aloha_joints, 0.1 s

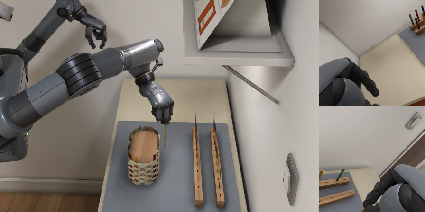R joints 125 44 -110 88 -87 92 -58, 565 -87 260, 9 -4 -100, 45 -89 8, 0, tips 16 40 123, 24 50 125, 6 44 65, -13 41 58. L joints -12 57 51 133 75 -102 14, 384 470 281, 0 0 -100, -100 0 0, 5, tips 17 -32 124, 25 -61 125, 6 -44 75, -13 -40 67. Torso joints 590. Base. Camera 331 -1339 1134, 14 83 -54, 99 -17 0
[-0.208, 0.993, 0.888, 2.326, 1.309, -1.782, 0.239, 0.05, 0.017, -0.032, 0.124, 0.025, -0.061, 0.125, 0.006, -0.044, 0.075, -0.013, -0.040, 0.067, 2.174, 0.765, -1.923, 1.536, -1.522, 1.614, -1.004, 0.00, 0.016, 0.040, 0.123, 0.024, 0.050, 0.125, 0.006, 0.044, 0.065, -0.013, 0.041, 0.058, 0.590, 0.000, 0.000, 0.000]

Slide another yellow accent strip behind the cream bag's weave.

[-0.208, 0.994, 0.886, 2.325, 1.307, -1.780, 0.240, 0.04, 0.017, -0.032, 0.124, 0.025, -0.062, 0.125, 0.006, -0.044, 0.075, -0.013, -0.040, 0.066, 2.159, 0.750, -1.923, 1.580, -1.515, 1.618, -0.933, 0.00, 0.019, 0.049, 0.120, 0.023, 0.041, 0.121, 0.006, 0.045, 0.063, -0.013, 0.042, 0.057, 0.590, 0.000, 0.000, 0.000]
